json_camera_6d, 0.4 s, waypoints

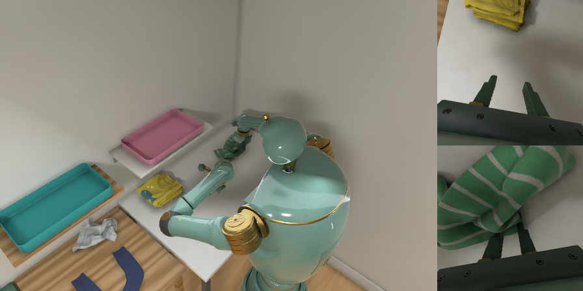R 134 23 1933, -2 73 68, 66 -50 56, 27. L -42 206 1506, -30 50 81, 66 -50 56, 50. Base. Camera 2106, 1 -74 -67
{"right": {"position": [0.134, 0.023, 1.933], "rotation": [-0.747, -0.464, 0.476, 0.664, -0.495, 0.560], "gripper": 0.027}, "left": {"position": [-0.042, 0.206, 1.506], "rotation": [-0.691, -0.700, 0.180, 0.658, -0.504, 0.560], "gripper": 0.050}, "base": [0.000, 0.000, 0.000]}

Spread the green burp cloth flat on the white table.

{"right": {"position": [0.131, 0.027, 1.933], "rotation": [-0.747, -0.464, 0.476, 0.664, -0.495, 0.560], "gripper": 0.019}, "left": {"position": [-0.042, 0.206, 1.507], "rotation": [-0.691, -0.700, 0.181, 0.658, -0.504, 0.560], "gripper": 0.050}, "base": [0.000, 0.000, 0.000]}
